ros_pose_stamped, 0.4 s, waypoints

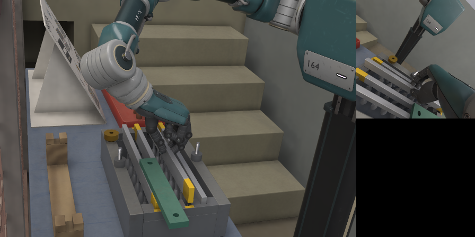R 485 -48 113, -13 1 -99, -94 31 12, 3, tips 15 38 124, 24 56 126, 6 56 125, -10 43 56, -22 41 51. Base. Camera 968 573 549, -57 -70 -43, -80 59 10
pose: {position: {x: 0.4852, y: -0.0482, z: 0.1127}, orientation: {x: 0.586, y: -0.808, z: -0.040, w: 0.050}}
gripper: {position: 0.0031}
thumb: {thumb_x: 0.0153, thumb_y: 0.0377, thumb_z: 0.1238}
index: {index_x: 0.0238, index_y: 0.0557, index_z: 0.1257}
middle: {middle_x: 0.0060, middle_y: 0.0559, middle_z: 0.1251}
ring: {ring_x: -0.0104, ring_y: 0.0431, ring_z: 0.0557}
little: {little_x: -0.0218, little_y: 0.0414, little_z: 0.0508}
base: {forward: 0.0000, left: 0.0000, turn_left: 0.000}

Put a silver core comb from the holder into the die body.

pose: {position: {x: 0.4865, y: -0.0499, z: 0.1133}, orientation: {x: 0.580, y: -0.812, z: -0.035, w: 0.052}}
gripper: {position: 0.0000}
thumb: {thumb_x: 0.0220, thumb_y: 0.0816, thumb_z: 0.0959}
index: {index_x: 0.0177, index_y: 0.0287, index_z: 0.1107}
middle: {middle_x: 0.0041, middle_y: 0.0330, middle_z: 0.1102}
ring: {ring_x: -0.0106, ring_y: 0.0434, ring_z: 0.0555}
little: {little_x: -0.0214, little_y: 0.0414, little_z: 0.0507}
base: {forward: -0.0001, left: 0.0000, turn_left: 0.000}
